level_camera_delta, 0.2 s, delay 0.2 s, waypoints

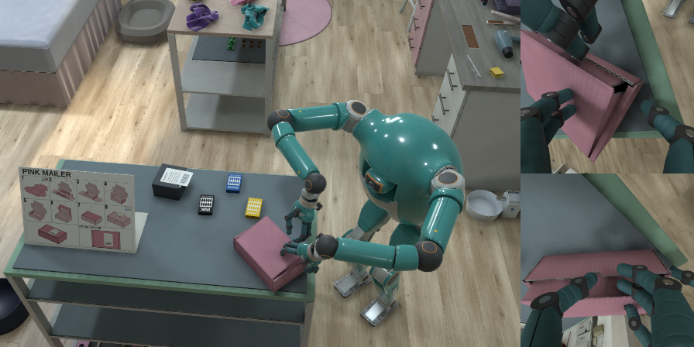R 124 1525 1130, -28 94 -21, 61 0 -80, 25, tips 0 -21 145, 12 20 146, -12 20 146. L 128 1539 1030, -35 86 37, 76 49 -43, 86, tips 0 53 145, 12 -51 147, -12 -49 147. Base. Camera 2467, 0 73 68, 100 0 0

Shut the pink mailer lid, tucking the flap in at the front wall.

R501476546500500500501t500500500i500501500m500500501 L504525501490500510496t500500500i500507500m500500499 B500500500
